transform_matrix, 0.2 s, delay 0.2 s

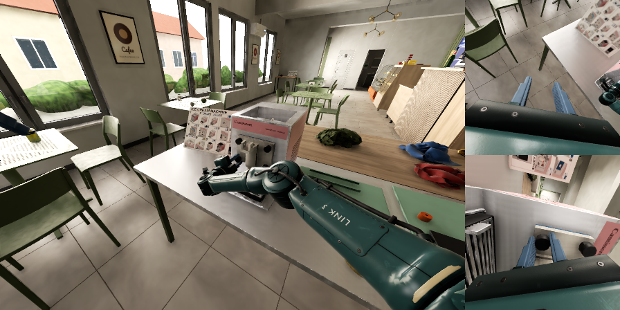R 703 -167 155, 71 -70 0, 30 30 90, 27. L 511 380 412, 64 0 -77, 0 -100 0, 43. Base. Camera 118 -18 528, 85 -18 -50, -20 -98 0
right matrix: 0.637 0.300 0.710 0.703 0.642 0.303 -0.704 -0.167 -0.427 0.904 0.001 0.155; gripper: 0.027
left matrix: 0.769 -0.004 0.640 0.511 -0.005 -1.000 0.001 0.380 0.640 -0.004 -0.769 0.412; gripper: 0.043
base: 0.000 0.000 0.000

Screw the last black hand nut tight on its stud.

right matrix: 0.609 -0.349 0.712 0.702 0.622 -0.347 -0.702 -0.167 0.492 0.870 0.006 0.155; gripper: 0.000
left matrix: 0.768 -0.004 0.640 0.510 -0.005 -1.000 0.001 0.380 0.640 -0.004 -0.768 0.412
